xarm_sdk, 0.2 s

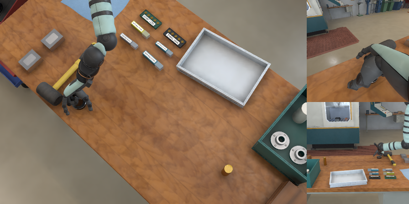R 388 228 35, 36 48 -80, 74 -67 -7, 52, tips 15 1 124, 25 92 126, 5 44 74, -11 40 66, -27 38 59. Base. Camera 428 789 1310, -19 -27 -94, -68 73 -7
arm.set_servo_cartesian([387.9, 228.5, 34.8, -174.9, -36.7, 44.7])
arm.set_gripper_position(463)
arm.move_thumb(15.1, 0.6, 124.4)
arm.move_index(24.6, 92.0, 125.7)
arm.move_middle(5.0, 43.8, 74.2)
arm.move_ring(-11.3, 39.9, 66.4)
arm.move_little(-27.1, 37.8, 59.4)
base.move(0.0, 0.0, 0.0)

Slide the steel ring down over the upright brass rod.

arm.set_servo_cartesian([387.9, 228.2, 34.6, -174.8, -36.6, 44.6])
arm.set_gripper_position(461)
arm.move_thumb(15.2, 1.2, 123.8)
arm.move_index(24.7, 91.7, 126.0)
arm.move_middle(5.0, 43.7, 73.5)
arm.move_ring(-11.1, 40.5, 65.9)
arm.move_little(-27.0, 37.7, 59.8)
base.move(-0.1, 0.0, 0.0)
